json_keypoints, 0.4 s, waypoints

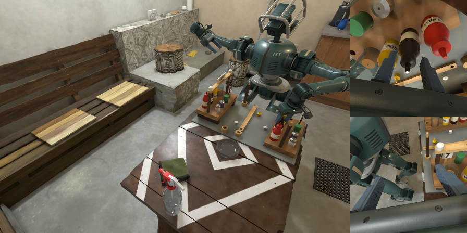R 325 -257 340, -25 79 -57, 95 30 0, 92. L 486 311 136, -12 -17 -98, 82 -57 0, 43. Base. Camera 1406 485 784, -52 -58 -63, -73 68 -3
{"right": {"points": [355.7, -351.6, 408.2, 271.9, -274.4, 340.6, 379.0, -240.3, 340.2]}, "left": {"points": [500.2, 331.4, 253.6, 511.5, 293.0, 136.2, 459.8, 328.5, 136.4]}, "base": [0.0, 0.0, 0.000]}

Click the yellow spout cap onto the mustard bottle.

{"right": {"points": [355.7, -351.7, 408.0, 272.0, -274.4, 340.4, 379.0, -240.4, 340.0]}, "left": {"points": [500.1, 330.6, 272.8, 512.2, 291.3, 155.3, 458.4, 329.3, 155.6]}, "base": [0.0, -0.2, 0.000]}
